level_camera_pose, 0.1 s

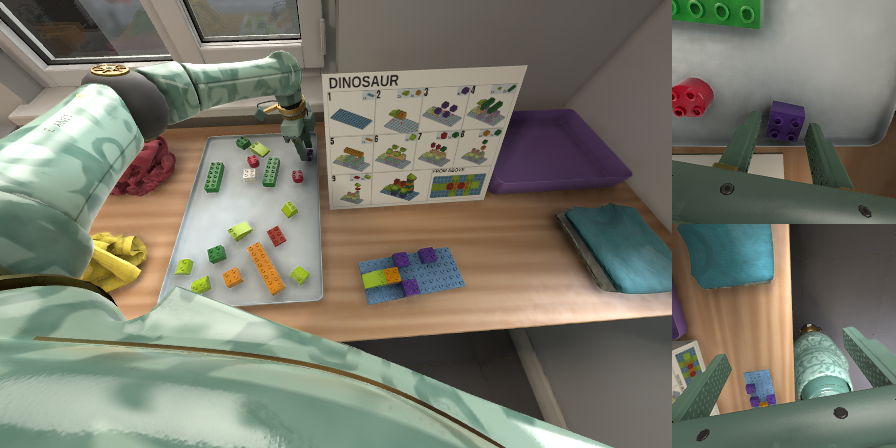R 558 152 72, 0 100 0, 24 0 -97, 110. L -89 475 513, 13 99 -2, 18 -1 98, 44. Base. Camera 508, 0 87 48, 100 0 0
R640538268500600500524500403110 L478619378513599498518499598044 B500500500

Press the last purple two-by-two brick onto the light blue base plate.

L478620378513599499518499598044
